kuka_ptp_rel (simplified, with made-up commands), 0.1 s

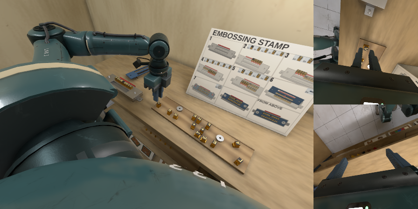R joints 40 112 -14 123 -60 103 -154, 260 -404 257, 0 0 -100, 0 100 0, 110. L joints 93 84 -96 124 88 -88 -38, 344 358 69, 0 1 -100, 98 21 0, 19. Torso joints 336. Base. Head 49 47. Camera 81 61 443, 45 52 -73, 76 -65 0

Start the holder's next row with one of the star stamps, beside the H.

R: PTP_REL {A1 -1.00, A2 0.04, A3 1.85, A4 -0.80, A5 0.63, A6 0.84, A7 -0.02}
L: PTP_REL {A1 4.16, A2 -5.24, A3 -3.50, A4 0.43, A5 1.69, A6 0.63, A7 6.08}
SET_torso({t1 -6.3})
